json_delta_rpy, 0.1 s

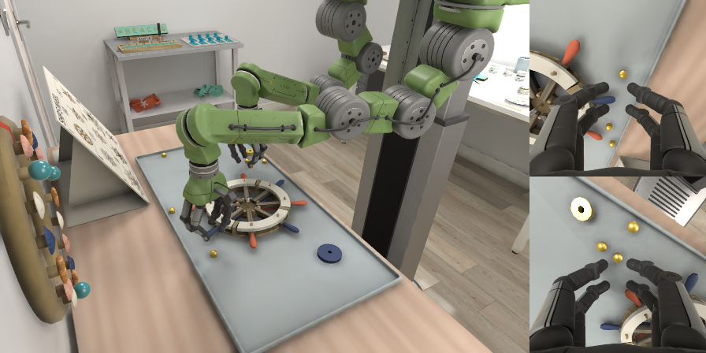R 405 -182 47, 0 0 -100, -49 87 0, 25, tips 18 -21 147, 18 20 146, -18 20 147, -18 -20 147. L 650 96 70, 0 0 -100, 97 26 0, 25, tips 19 21 146, 18 -20 147, -18 -20 147, -18 20 146. Base. Camera 881 723 630, -43 -72 -54, -87 50 3

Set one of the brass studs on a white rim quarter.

{"right": {"position": {"x": -0.1, "y": 0.0, "z": -7.2}}}
